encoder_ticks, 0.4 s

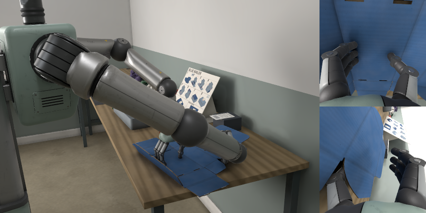R joints 54 30 -88 53 -1 32 58, 720 -75 882, 47 83 -31, 15 27 95, 86, tips 0 -53 145, 23 51 146, 0 51 147, -23 51 146. L joints 87 6 -122 79 -58 3 -17, 524 30 840, 0 0 -100, 100 -4 0, 73, tips 0 46 145, 23 -44 146, 0 -44 146, -23 -44 146. Torso joints 821. Base. Camera -84 -971 1425, 47 83 -29, 86 -50 -5
2663,2388,1047,2654,2036,2417,2713,86,0,-53,145,23,51,146,0,51,147,-23,51,146,3039,2116,657,2945,1393,2083,1849,73,0,46,145,23,-44,146,0,-44,146,-23,-44,146,821,0,0,2048

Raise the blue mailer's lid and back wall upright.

2665,2380,1047,2641,2034,2423,2715,86,0,-52,145,23,51,146,0,51,146,-23,51,146,3019,2107,647,2918,1406,2080,1837,73,0,46,146,23,-44,146,0,-44,147,-23,-44,146,819,0,0,2048
